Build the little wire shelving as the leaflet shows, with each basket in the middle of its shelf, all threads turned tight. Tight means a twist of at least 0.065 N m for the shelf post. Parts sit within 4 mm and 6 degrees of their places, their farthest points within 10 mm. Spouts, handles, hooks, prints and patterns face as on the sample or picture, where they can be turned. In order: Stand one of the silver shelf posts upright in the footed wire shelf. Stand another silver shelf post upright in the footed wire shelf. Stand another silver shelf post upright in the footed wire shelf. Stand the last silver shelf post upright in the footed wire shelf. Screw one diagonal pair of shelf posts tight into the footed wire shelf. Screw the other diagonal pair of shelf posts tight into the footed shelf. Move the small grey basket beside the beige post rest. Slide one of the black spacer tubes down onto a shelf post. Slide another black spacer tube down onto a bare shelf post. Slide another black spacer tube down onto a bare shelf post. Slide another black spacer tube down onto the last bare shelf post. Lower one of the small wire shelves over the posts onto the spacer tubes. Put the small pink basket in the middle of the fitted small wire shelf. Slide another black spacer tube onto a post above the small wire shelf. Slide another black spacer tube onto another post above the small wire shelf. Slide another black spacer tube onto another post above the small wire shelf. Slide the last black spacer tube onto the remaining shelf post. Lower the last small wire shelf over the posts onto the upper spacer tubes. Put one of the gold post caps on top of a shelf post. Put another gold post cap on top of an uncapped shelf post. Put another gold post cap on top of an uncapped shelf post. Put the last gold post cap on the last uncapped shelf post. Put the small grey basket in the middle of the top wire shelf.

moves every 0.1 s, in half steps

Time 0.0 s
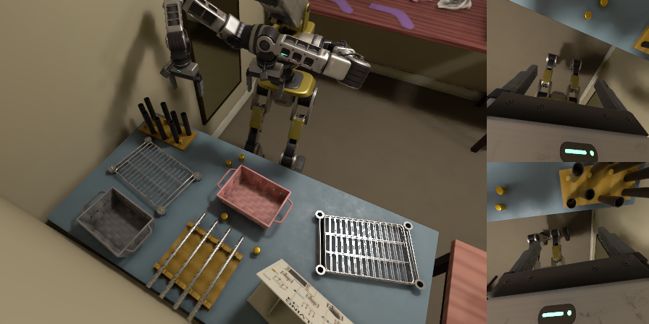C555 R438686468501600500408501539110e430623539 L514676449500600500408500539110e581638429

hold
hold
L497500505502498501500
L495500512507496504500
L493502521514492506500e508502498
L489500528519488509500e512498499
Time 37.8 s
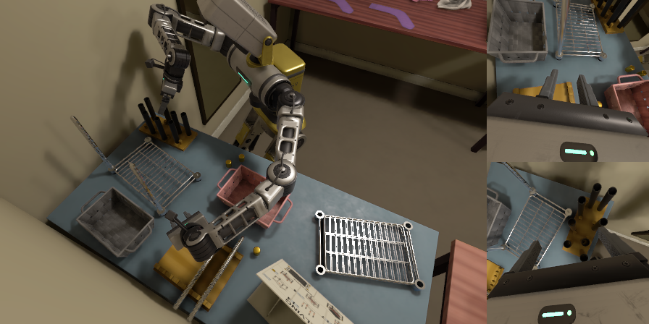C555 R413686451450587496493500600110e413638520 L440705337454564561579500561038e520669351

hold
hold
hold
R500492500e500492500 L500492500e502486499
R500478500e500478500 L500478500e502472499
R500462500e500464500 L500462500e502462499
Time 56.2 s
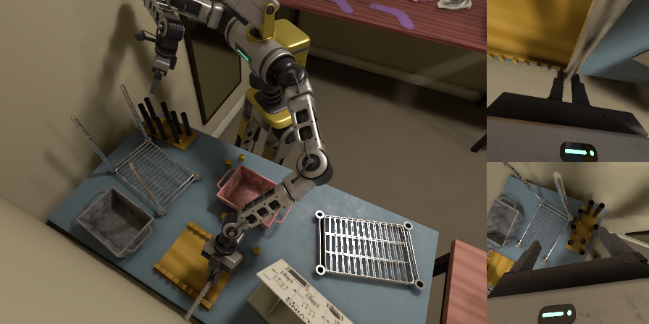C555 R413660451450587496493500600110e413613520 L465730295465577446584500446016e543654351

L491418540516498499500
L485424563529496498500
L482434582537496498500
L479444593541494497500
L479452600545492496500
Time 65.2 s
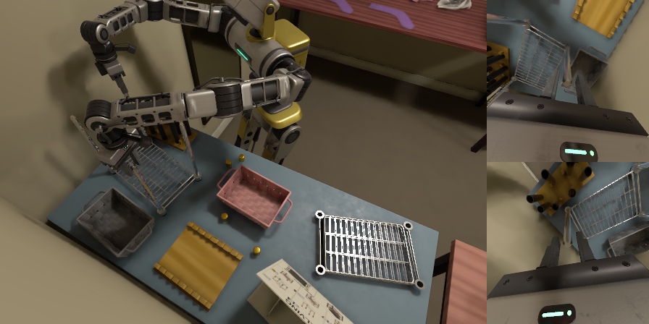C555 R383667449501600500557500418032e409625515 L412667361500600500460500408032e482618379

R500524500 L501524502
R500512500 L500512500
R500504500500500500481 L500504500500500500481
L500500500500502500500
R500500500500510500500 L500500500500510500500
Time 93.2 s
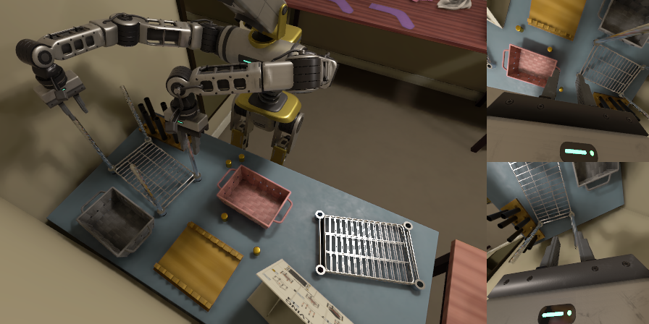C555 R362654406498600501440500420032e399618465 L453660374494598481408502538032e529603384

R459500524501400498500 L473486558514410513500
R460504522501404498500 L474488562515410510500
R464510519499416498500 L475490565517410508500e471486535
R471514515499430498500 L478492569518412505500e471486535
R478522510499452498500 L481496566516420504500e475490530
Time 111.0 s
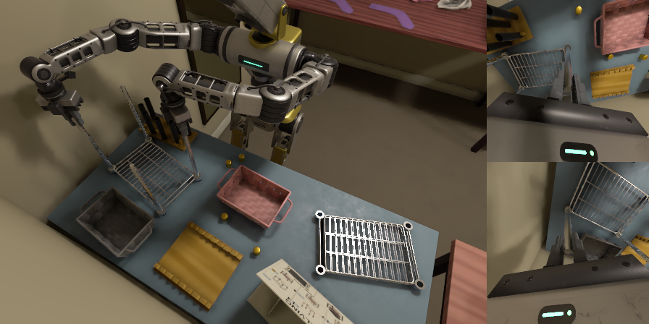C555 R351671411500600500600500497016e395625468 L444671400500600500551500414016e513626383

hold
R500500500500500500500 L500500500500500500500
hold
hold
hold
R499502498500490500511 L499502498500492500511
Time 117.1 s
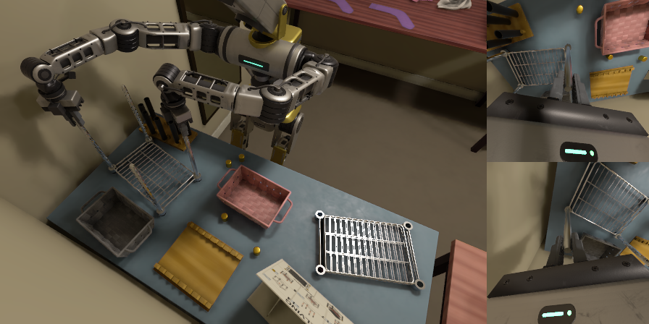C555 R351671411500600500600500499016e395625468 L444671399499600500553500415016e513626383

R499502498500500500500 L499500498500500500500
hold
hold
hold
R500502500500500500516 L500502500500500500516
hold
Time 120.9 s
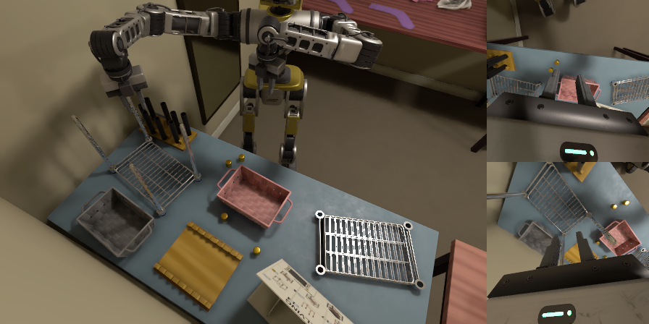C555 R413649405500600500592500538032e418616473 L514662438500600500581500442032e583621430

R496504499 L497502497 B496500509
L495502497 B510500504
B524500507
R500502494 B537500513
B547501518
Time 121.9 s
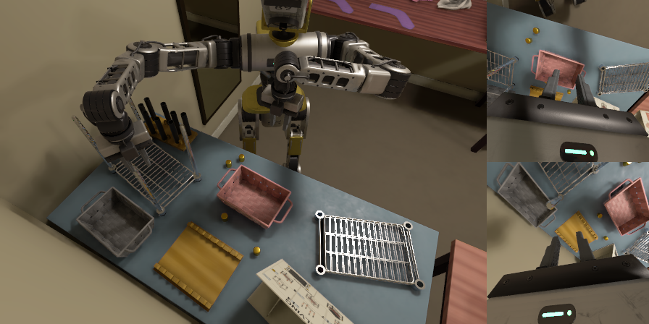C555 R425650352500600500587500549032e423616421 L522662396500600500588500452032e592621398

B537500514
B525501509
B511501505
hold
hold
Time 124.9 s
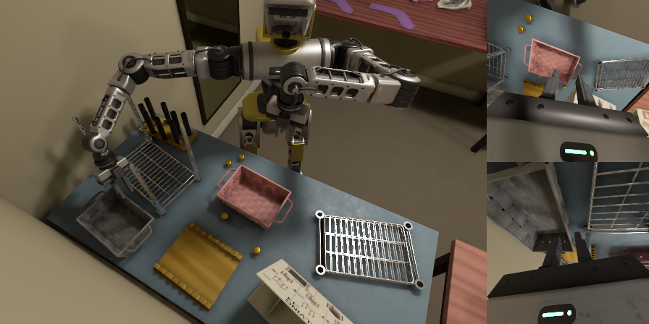C555 R386719367524589461557519580026e400646451 L525662384500600500589500454032e595621389

hold
hold
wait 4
R502512493
R505528488
R510542483
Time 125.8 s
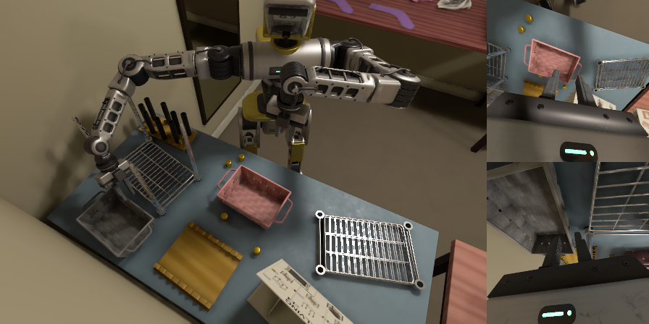C555 R387722366525589461557519580026e400646449 L525662384500600500589500454032e595621389

R510548478501502502500
R511546480
R508536485500500500500
R505526490
R504518493
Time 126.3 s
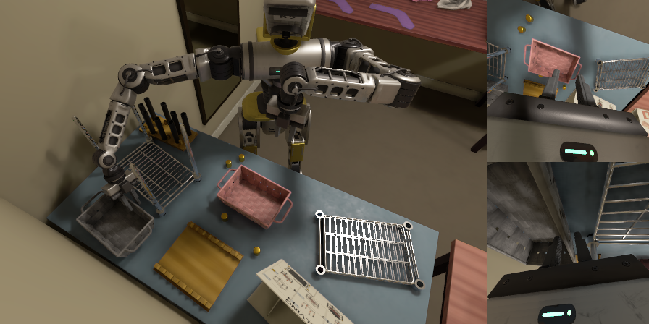C555 R390733361524589461558519579026e402648440 L525662384500600500589500454032e595621389

R503510495
R501504498
hold
hold
R500500500500500500497
hold
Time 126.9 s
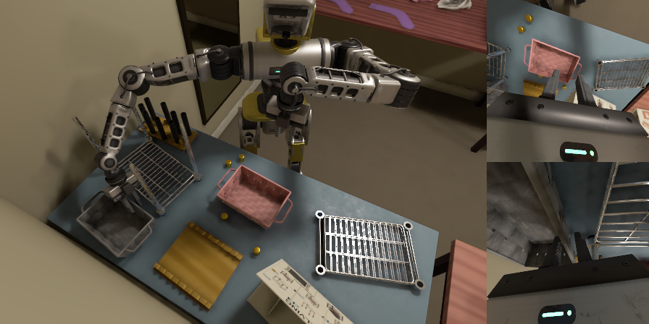C555 R390735360524589461558519579023e402649439 L525662384500600500589500454032e595621389

R500498500500500500497
hold
R500500500500500500497
hold
R500500500500500500497
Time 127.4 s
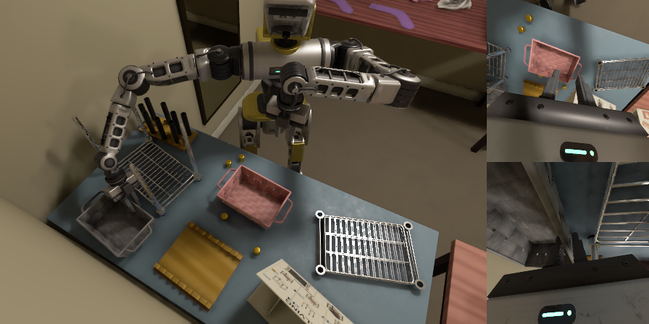C555 R390735360524589461558519579017e402649439 L525662384500600500589500454032e595621389

hold
R500500500500500500497
hold
R500500500500500500497
hold
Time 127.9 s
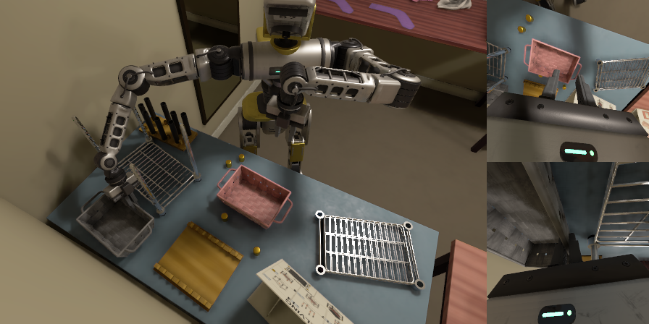C555 R390735360524589461558519579006e402649439 L525662384500600500589500454032e595621389

R500500500500500500497
hold
hold
hold
R500484500
R500464500500500500507
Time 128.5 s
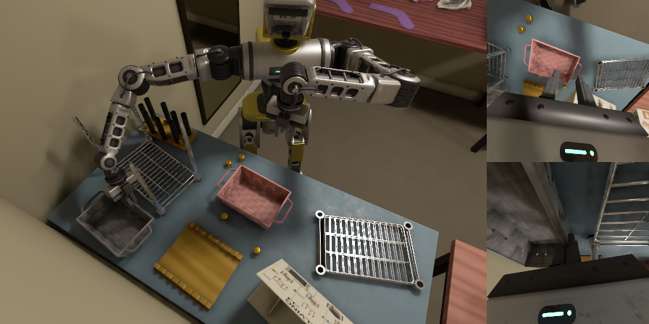C555 R390734361524589462558519580003e402648440 L525662384500600500589500454032e595621389

R498442499
R500428500
R498410501
R498398499
R501394496
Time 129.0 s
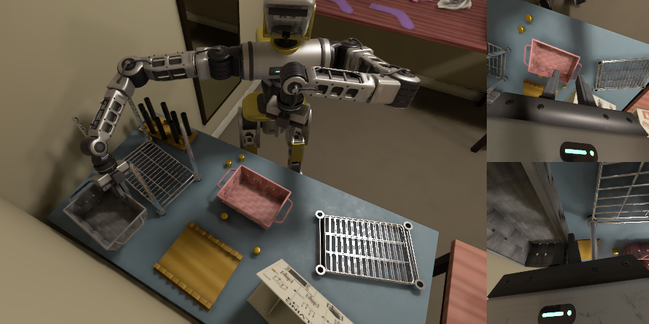C555 R390712361524589462558519579004e400645448 L525662384500600500589500454032e595621389

R504392493
R509392489498498501500
R515394485
R523396479500498500500
R532400474
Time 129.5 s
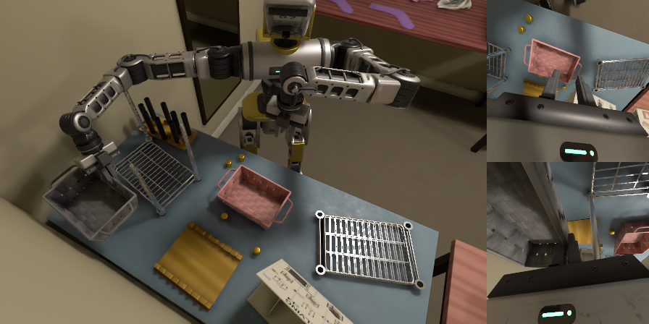C555 R393682357524589462557519580004e400643447 L525662384500600500589500454032e595621389

R541406468
R552412462498498501500
R565426457e512476455
R576442453e513472452
R585464449500498500500e516476454
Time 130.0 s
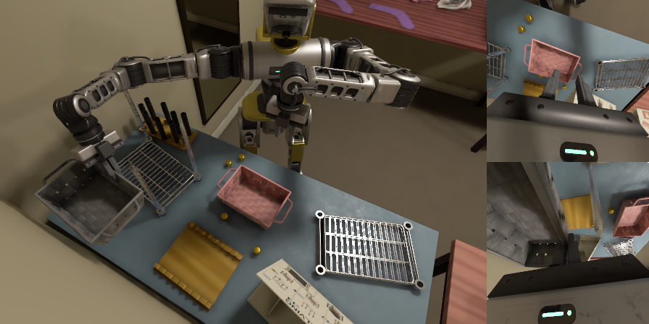C555 R409660347525589462556519581004e403638434 L525662384500600500589500454032e595621389

R591488447
R594510450
R591528455498498501500
R586546459
R581560464
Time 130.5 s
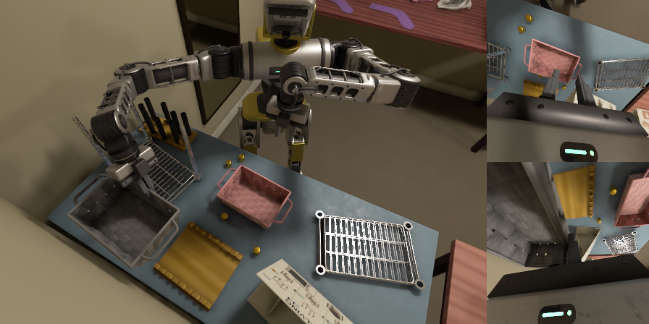C555 R432663335525589463555519581004e408636422 L525662384500600500589500454032e595621389

R577570470
R570576476e513510473
R563582482e511512480
R558586485e511518480
R551592490e512522478
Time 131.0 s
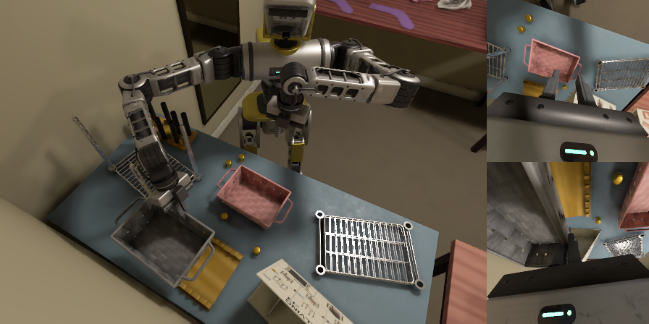C555 R452684328525589462555519581004e412640415 L525662384500600500589500454032e595622389

R546596493498498501500
R541598497
R534598501
R524592504500500500500
R514582504
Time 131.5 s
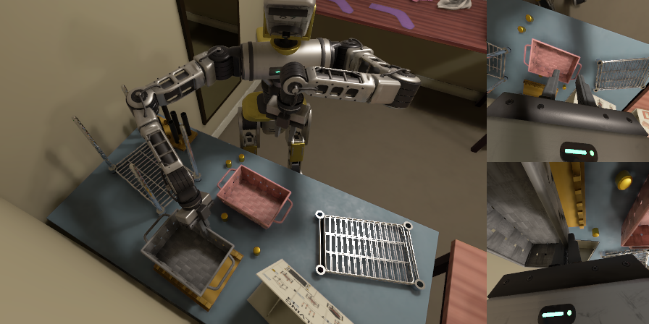C555 R464714327526589462554519582004e416649409 L525662384500600500589500454032e595621389

R507560502
R502538501e507510494
R500518500e505502495
Re501500498
R500498500
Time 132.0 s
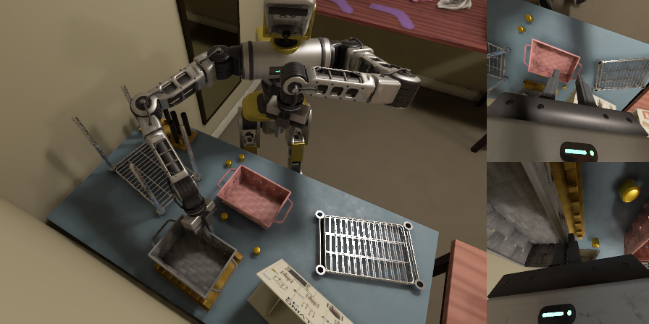C555 R465724327526589462554519582004e417652408 L525662384500600500589500454032e595621389

hold
hold
hold
hold
R500508500
R501518502
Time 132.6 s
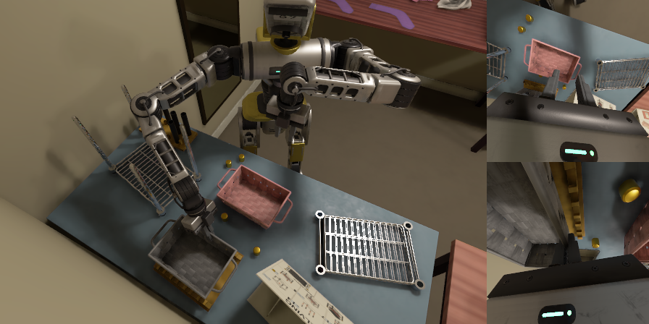C555 R465725327526589462554519582004e417652408 L525662384500600500589500454032e595621389

R501522502498498501500
R500522500
R500522500
R500524500
R500522500
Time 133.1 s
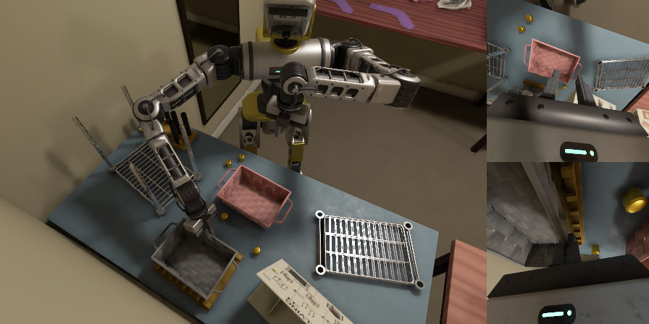C555 R465732327526589462554519582004e418655407 L525662384500600500589500454032e595621389

R500518500
R500510500
hold
hold
R500502500499500498522
hold
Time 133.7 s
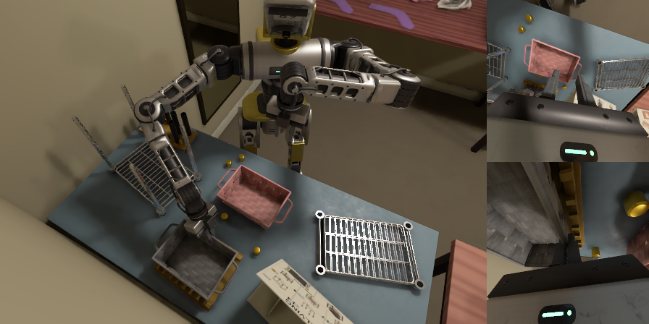C555 R465733327526589462554519582016e419656407 L525662384500600500589500454032e595621389

hold
hold
hold
hold
R495486505
R491468513
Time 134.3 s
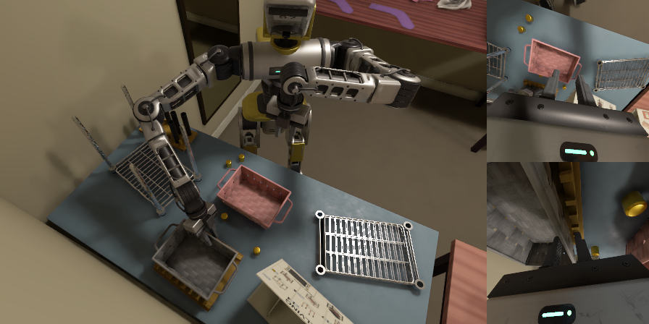C555 R464731328526589462554519582026e418656407 L525662384500600500589500454032e595621389

R487450520
R482440526501500502500e473468530
R482426530498492507500e473464535
R485416535494480514500e472464539
R490408538489464528500
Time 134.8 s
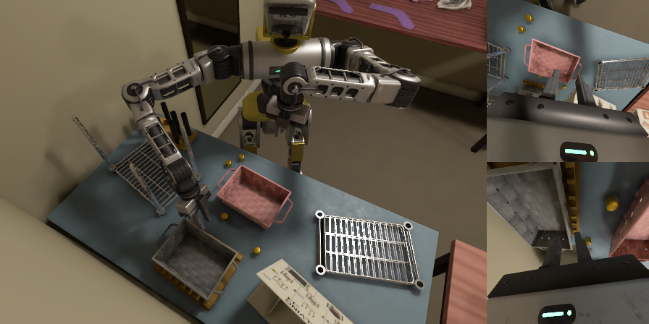C555 R460712337523589461543527586026e410647417 L525662384500600500589500454032e595621389

R497404540485448542500
R504406536485436550500
R509414533487430556500
R513420530490428559500
R515422529492428560500e507466490
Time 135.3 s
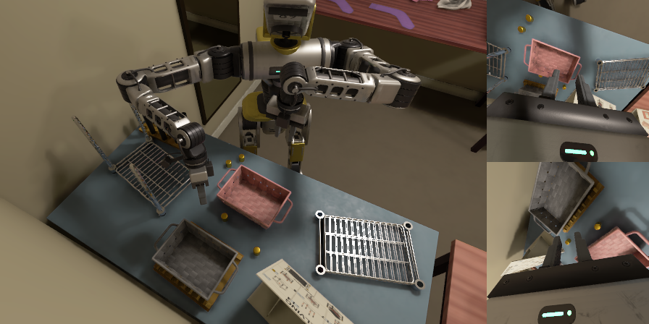C555 R462687346503590457467542585026e408640421 L525662384500600500589500454032e595621389

R515420529497428561500e512460484
R515416531501430560500e517456481
R516410535505436555500
R517404537508444550500
R516408535506460536500
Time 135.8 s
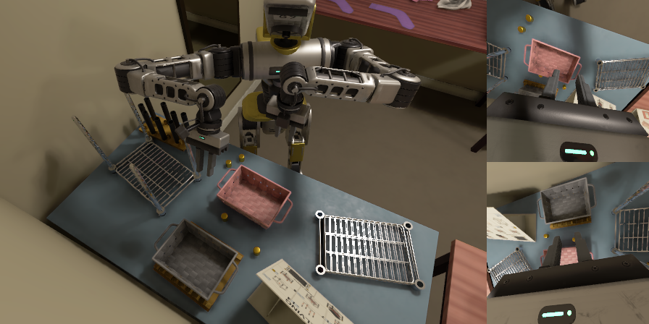C555 R466662356483587454412507546026e413628417 L525662384500600500589500454032e595621389

R513420532504474522500
R509442524503488512500
R504464515501496504500
R502482506
hold
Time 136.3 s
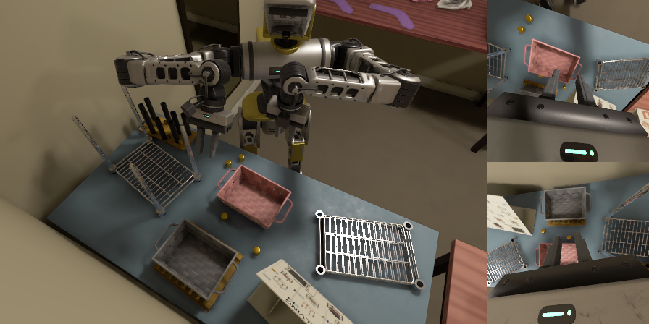C555 R468650361481586454408500538026e415622416 L525662384500600500589500454032e595621389

hold
hold
B499500497
B498500490
B496500479
B495500468
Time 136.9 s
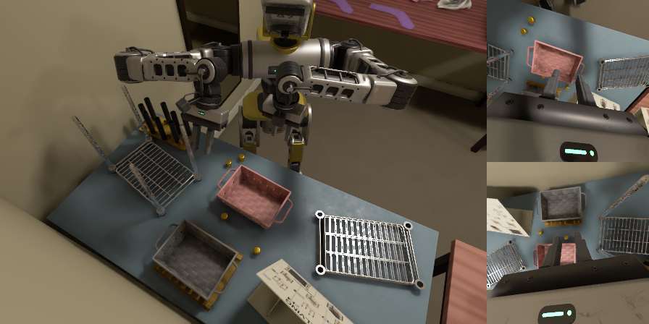C555 R463651365479587455410500543026e413622420 L521662386500600500587500450032e593621388

B493500458
R498500501 L498500501 B492500449
R499500502 B490501441
R499500502 B489501434
B489501429
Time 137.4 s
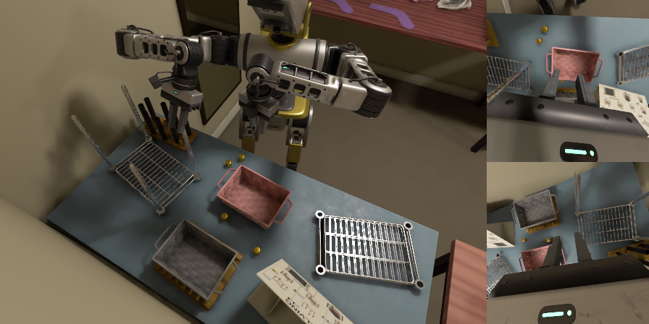C555 R441651387469587460421500561026e406622451 L503662395500600500574500433032e574621381

B488501426
L498500501 B487501424
B488501423
B488501425
B488501428
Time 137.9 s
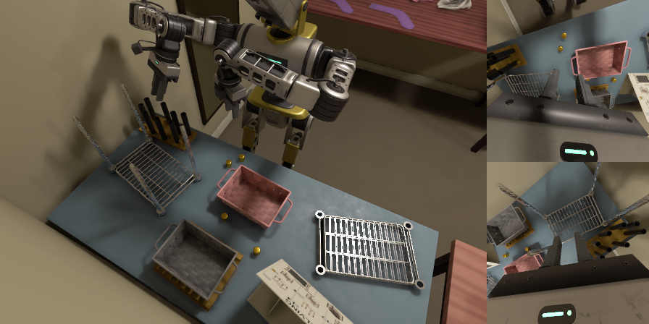C555 R422651423459587471442500582026e406622494 L483662413500600500551500414032e548621379

B489500432
B490500438
B491501445
L501500498 B493501454
B494500464
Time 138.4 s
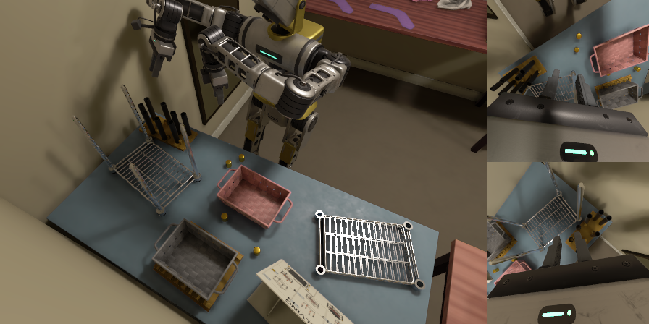C555 R415650452454586480461500592026e416622527 L472662429500600500532500405032e527621382

B496500474
R499500498 B498500485
R501500496 L501500498
hold
hold
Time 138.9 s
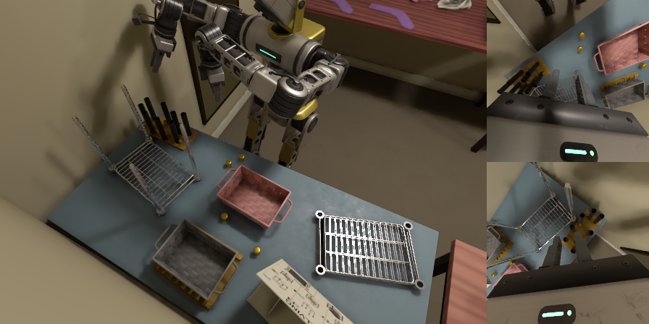C555 R415651457453587482464500593026e418622533 L471662432500600500528500404032e523621384

hold
L490512507500498500500
L475526515502494501500
L456540527510480505500
L440548538517462508500
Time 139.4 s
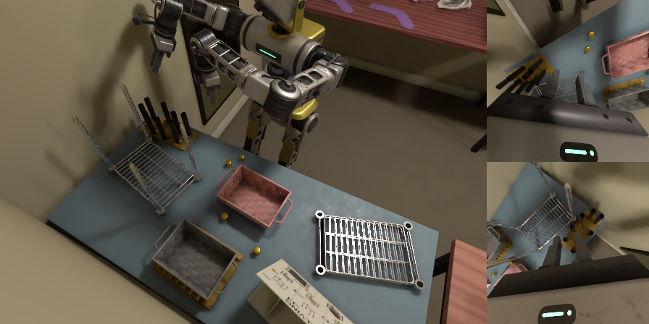C555 R415651457453587482465500594026e418622533 L465667435498600503535504406032e519624386

L435550543527444509500
L434546546534430509500e488538501
L437538543539424506500
L443532539544424502500
L446530536548426499500
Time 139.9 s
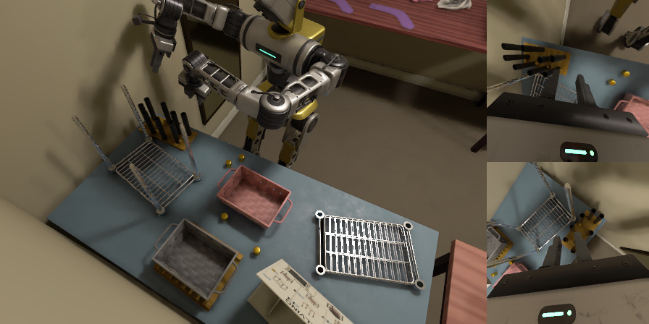C555 R414651457453587482465500594026e418622533 L447680448481593532585532459032e514636387

L447528534550430494500
L452530535552432487500e501554498
L451532533554434485500e499554502
L451538533557440480500e502564506
L455548532556444478500
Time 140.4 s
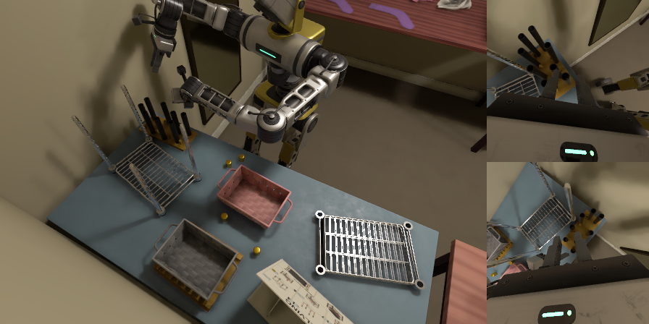C555 R415650457453587482465500594026e418622533 L433689457464573559593520532032e514652387

L462560526548456480500
L473566520537468483500
L484554511522482490500
L493538504508494498500
L498520501502498499500
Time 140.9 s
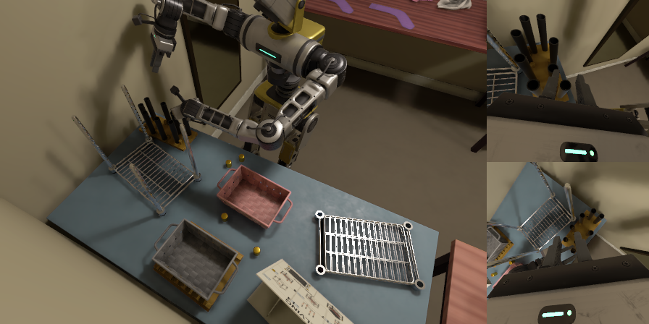C555 R415651457453587482465500594026e418622533 L427703461458562567585500553032e515668392

L500506500500500500500
hold
hold
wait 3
L501516502
L501532504
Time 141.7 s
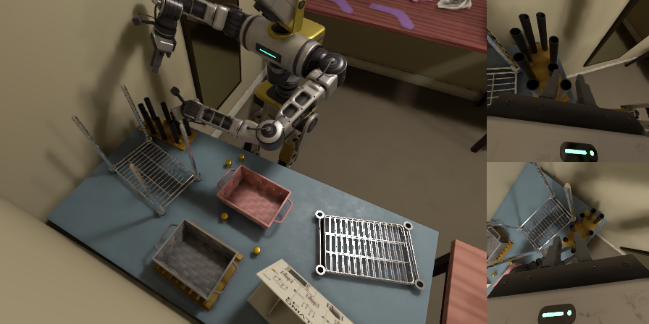C555 R415651457453587482465500594026e418622533 L427705461458562567585500553032e515669392

L501540502
L500538500e502514506
L500532500
L500524500
hold
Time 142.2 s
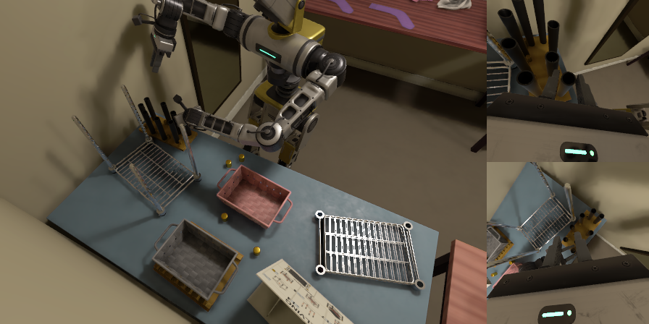C555 R414651457453587482465500594026e418622533 L427714461458562567585500553032e515674394

L500504500
L500500500500498500488
hold
hold
hold
L499500498500500500496
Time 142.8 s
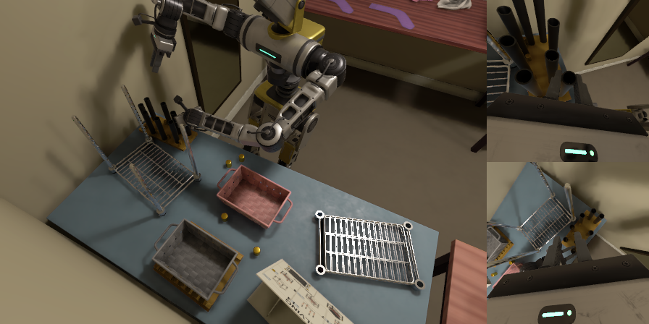C555 R414651457453587482465500594026e418622533 L427715461458562566584500554024e516674394

hold
hold
hold
L500484500
L500466500
L500448500
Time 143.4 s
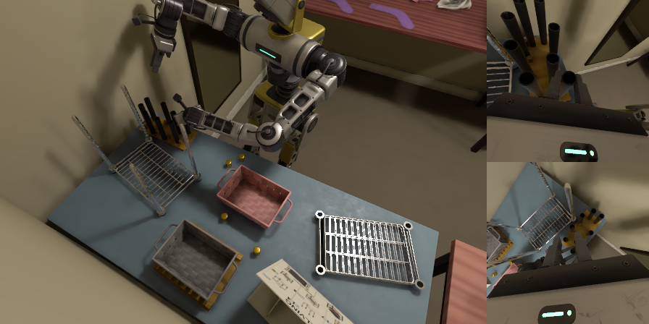C555 R414651457453587482465500594026e418622533 L427711461458562566584500554024e515672393

L500436500
L502420491500500500500
L503408482500496500500e501444475
L506404471500492500500e508438469
L510404462500490500500e512442470
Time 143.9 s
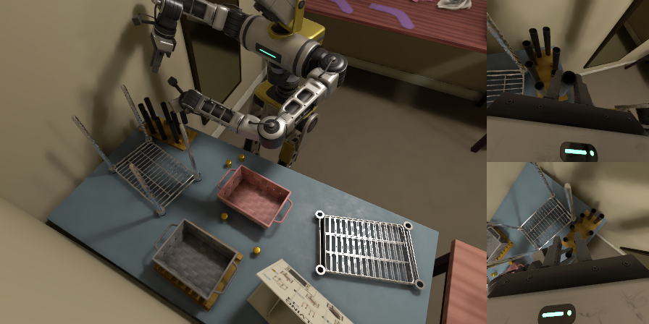C555 R414651457453587482465500594026e418622533 L428689457455562565582500557024e516659387

L510406455499490498500e520444469
L511408451499488498500
L512412449500486500500
L513412444498486501500
L512414440500486500500
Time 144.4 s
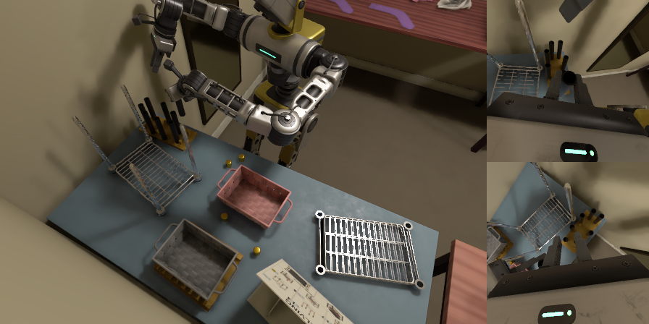C555 R414651457453587482465500593026e418622533 L431663443448563558575500566024e523645379

L513416438500484500500
L513418436500482500500e530448483
L515418435500482500500
L514420434500482500500
L516420431500482500500
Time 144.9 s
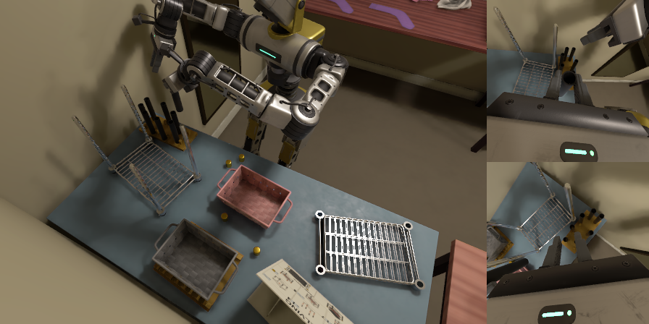C555 R414651457453587482465500594026e418622533 L435642427440563550564500577024e531632375

L515424429500482500500
L517430427501480502500
L518444431501482502500e533470493
L515464435501484502500
L510498449501486502500
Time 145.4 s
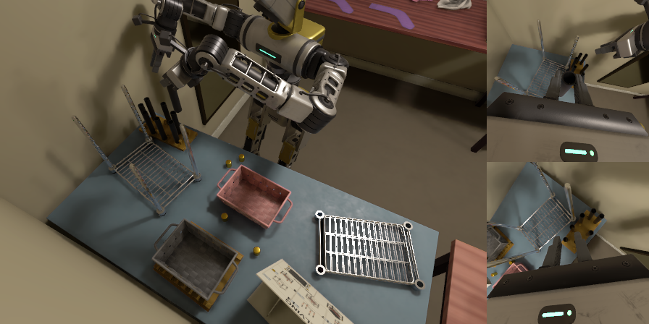C555 R415651457453587482465500593026e418622533 L440624406432562538548500588024e540624373

L507526465501490502500
L503536482
L502530493
L500518500
L500506500
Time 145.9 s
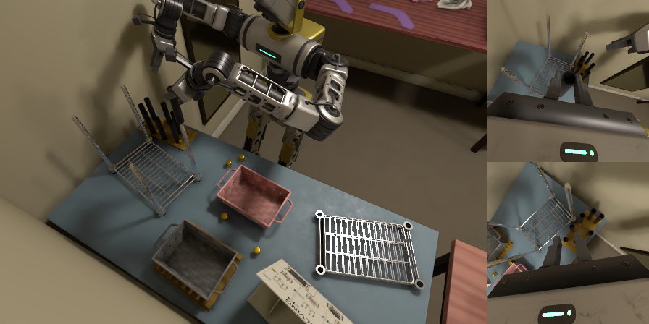C555 R414651457453587482465500594026e418622533 L441630401429562535544500590024e544629370

hold
hold
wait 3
L500510500
L500520500
L500528500501500498500
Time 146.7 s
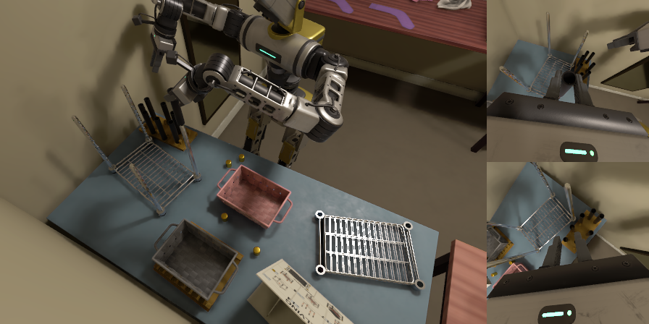C555 R414651457453587482465500594026e418622533 L441633401429562535544500590024e544630369

L502530499
L500538500
L500550500e510522493
L502566499e516528491
L502582499e514538492
